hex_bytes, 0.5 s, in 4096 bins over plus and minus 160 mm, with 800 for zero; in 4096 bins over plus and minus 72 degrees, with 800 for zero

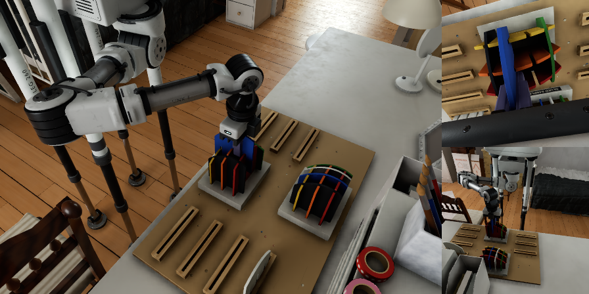R 50 610 555, 1 100 -1, 55 0 84, 4. Base. Camera 773, 0 73 68, 100 -1 0

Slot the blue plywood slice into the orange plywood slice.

80280097D800800800FFD800800800
